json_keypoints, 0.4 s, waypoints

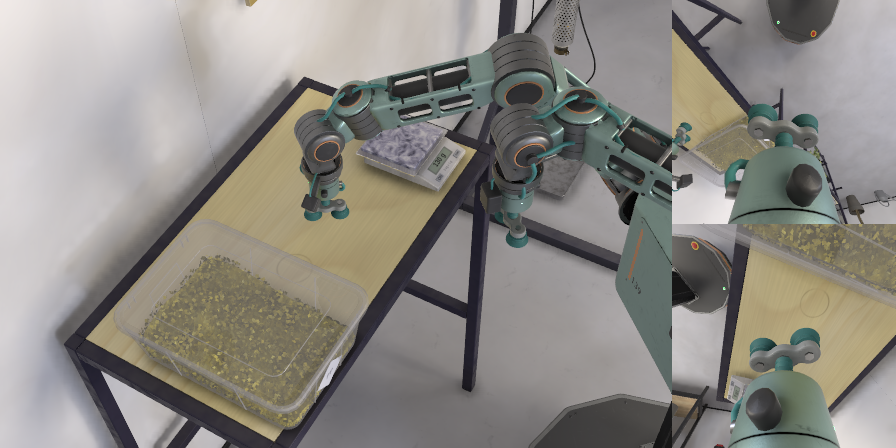R 621 -307 173, 2 1 -100, 98 -19 2, 40. L 385 -51 351, 0 0 -100, 0 100 0, 40. Camera 775 782 1459, -10 -63 -77, -97 23 -7
{"right": {"points": [618.7, -308.3, 293.0, 591.3, -301.7, 172.6, 650.2, -313.1, 173.5]}, "left": {"points": [384.9, -51.1, 470.6, 384.8, -21.0, 350.6, 384.8, -81.0, 350.6]}}

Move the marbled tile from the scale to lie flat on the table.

{"right": {"points": [510.3, -428.7, 268.9, 485.1, -414.9, 148.6, 538.0, -443.2, 149.2]}, "left": {"points": [385.0, -50.7, 470.3, 384.9, -20.6, 350.4, 384.9, -80.6, 350.3]}}
